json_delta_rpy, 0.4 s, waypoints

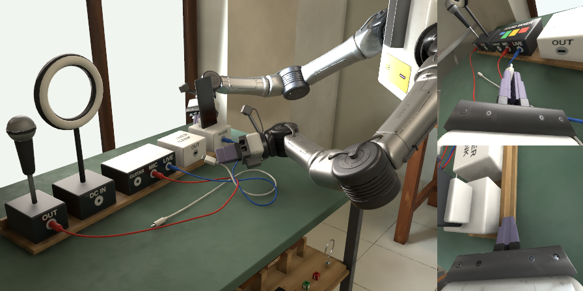R 648 -119 43, 15 75 -65, 88 -40 -26, 0. L 562 187 79, 96 19 -21, 2 -79 -62, 4. Base. Camera 526 1212 529, 4 -92 -38, -100 -4 0

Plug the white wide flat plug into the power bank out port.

{"right": {"position": {"x": -0.7, "y": 0.4, "z": -0.1}, "rotation": {"roll": 0.0, "pitch": 0.1, "yaw": 0.0}}, "left": {"position": {"x": -6.5, "y": -59.5, "z": -8.6}, "rotation": {"roll": 19.4, "pitch": 5.9, "yaw": -13.5}, "grip": 0.00}}
